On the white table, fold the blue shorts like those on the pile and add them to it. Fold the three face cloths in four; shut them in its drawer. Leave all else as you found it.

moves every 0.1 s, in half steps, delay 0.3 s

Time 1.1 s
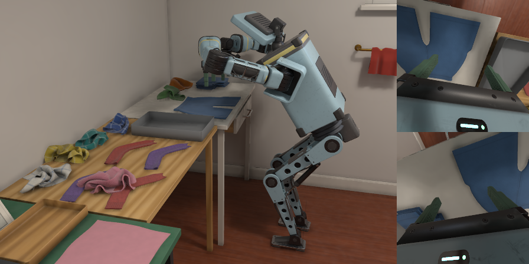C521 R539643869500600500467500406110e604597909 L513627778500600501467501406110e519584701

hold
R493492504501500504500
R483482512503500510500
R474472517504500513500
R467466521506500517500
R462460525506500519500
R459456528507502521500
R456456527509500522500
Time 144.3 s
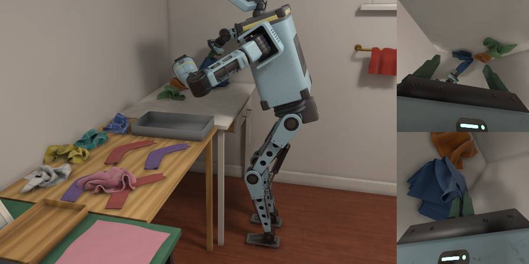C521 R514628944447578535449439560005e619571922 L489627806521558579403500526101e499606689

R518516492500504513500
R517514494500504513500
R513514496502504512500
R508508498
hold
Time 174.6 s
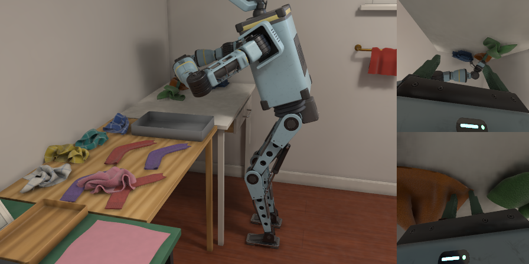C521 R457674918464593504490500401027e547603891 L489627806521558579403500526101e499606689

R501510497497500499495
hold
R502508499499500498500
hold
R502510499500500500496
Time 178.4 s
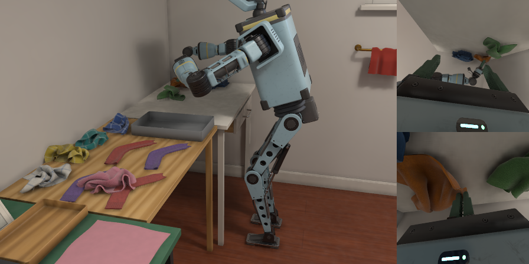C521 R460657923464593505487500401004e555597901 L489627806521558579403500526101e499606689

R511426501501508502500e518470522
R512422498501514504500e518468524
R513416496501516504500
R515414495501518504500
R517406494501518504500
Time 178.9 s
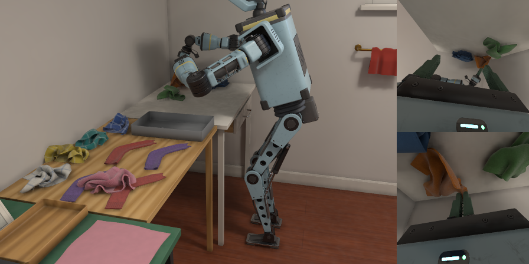C521 R463637924463593507481500402004e560590908 L489627806521558579403500526101e499606689

R519406494501518504500
R521410493501518504500
R522416491502520506500
R522426491502520506500
R522438491499518504500
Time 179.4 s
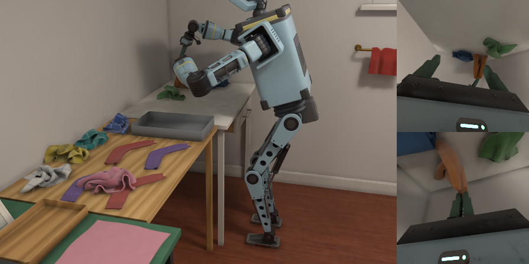C521 R468612922461591515464500407004e563582912 L489627806521558579403500526101e499606689

R523452488492518501500
R523460486484520495500e498476501
R522466482477520493500
R520468479475520493500
R520468477475520493500
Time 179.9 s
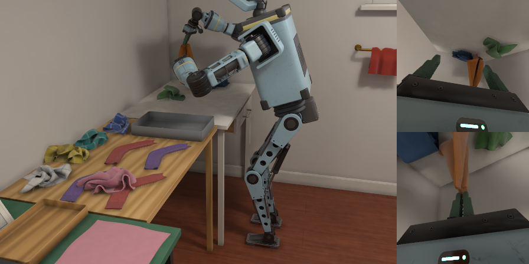C521 R474594920462590520448496415004e564576913 L489627806521558579403500526101e499606689

R520470477475518493500
R519472475475518493500e497482499
R519474473475520493500e503476501
R519476473475520493500e505476503
R518476471475520493500e508478504
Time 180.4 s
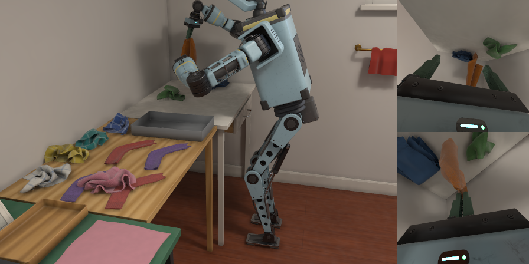C521 R480585914470595504433482428004e562572912 L489627806521558579403500526101e499606689

R519480467475518493500e510480505
R519482467475518493500e513482506
R520482466475520493500e515484508
R520488464475520493500e518490509
R519488462475518495500
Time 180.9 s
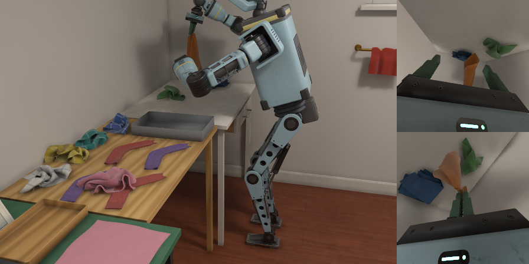C521 R485579905475596487420472448004e565566913 L489627806521558579403500526101e499606689

R521490462477518495500
R523496461479518492500
R522496459480518492500
R523498455486520490500
R524500450490522489500
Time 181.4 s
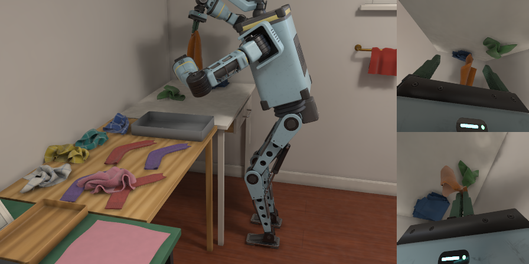C521 R490575895476592470410467470004e569566916 L489627806521558579403500526101e499606689

R524500444491522486500
R526500439491522486500
R525500435492522488500
R525500433492520488500
R524500431492520488500
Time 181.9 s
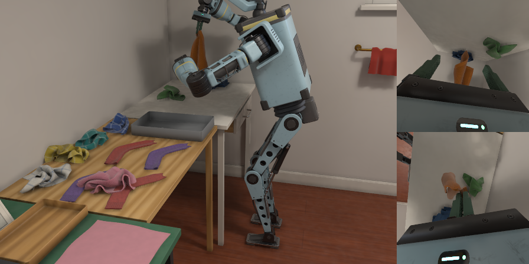C521 R497575881479591464404475492004e571567916 L489627806521558579403500526101e499606689

R524500431494518487500e495492497
R523498434494518489500
R521498436492518490500
R520500439492516490500
R520500445495514491500
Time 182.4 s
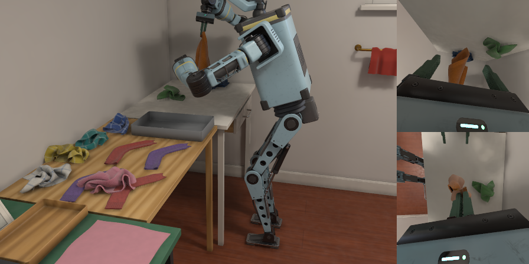C521 R504575862482591462402485511004e570566916 L489627806521558579403500526101e499606689

R512500467
hold
hold
hold
hold
